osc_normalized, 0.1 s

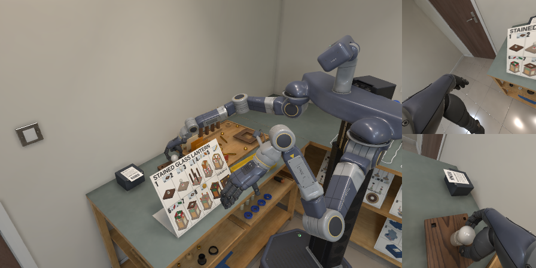R 657 -467 94, -1 0 -100, 93 -37 -1, 47, tips 14 15 125, 24 77 125, 7 77 125, -9 40 58, -22 40 52. L 534 209 362, 0 0 -100, -100 0 0, 96, tips 15 12 123, 21 -106 124, 4 -106 125, -13 -107 122, -28 -104 102. Base. Camera 800 797 963, -21 -84 -49, -96 26 -4

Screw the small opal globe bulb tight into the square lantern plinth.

[0.002, 0.002, 0.001, -0.007, -0.011, 0.166, 0.02, 0.000, 0.000, 0.000, 0.000, 0.000, 0.000, 0.000, 0.006, 0.000, 0.000, 0.000, 0.000, 0.001, -0.006, 0.003, 0.002, 0.000, -0.001, 0.000, 0.000, 0.000, -1.00, 0.000, 0.000, 0.000, 0.000, 0.000, 0.000, 0.000, 0.000, 0.000, 0.000, 0.000, 0.000, 0.000, 0.000, 0.000, 0.000, 0.000, 0.000]
